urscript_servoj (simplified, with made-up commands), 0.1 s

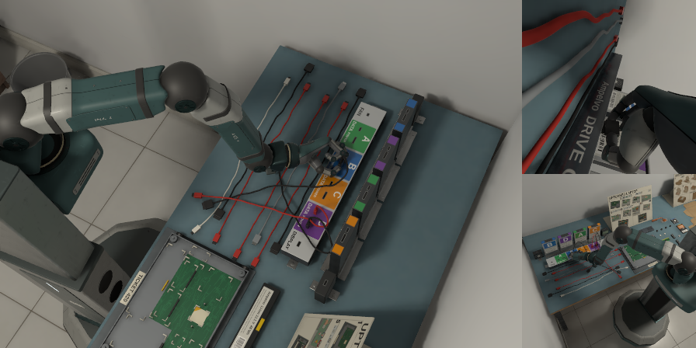R joints 59 81 85 -59 -66, 390 -592 41, -11 -88 -46, 97 -20 14, 5, tips 9 34 104, 18 63 108, 6 45 63. Torso joints 768. Base. Camera -305 -755 1431, 39 23 -89, 38 -92 -7
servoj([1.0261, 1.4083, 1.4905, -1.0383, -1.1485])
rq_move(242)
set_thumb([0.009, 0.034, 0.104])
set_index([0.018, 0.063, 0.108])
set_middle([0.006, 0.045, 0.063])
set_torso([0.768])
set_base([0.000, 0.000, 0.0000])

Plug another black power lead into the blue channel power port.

servoj([1.0265, 1.4046, 1.4871, -1.0085, -1.1769])
rq_move(255)
set_thumb([0.019, 0.051, 0.096])
set_index([0.022, 0.041, 0.095])
set_middle([0.007, 0.045, 0.062])
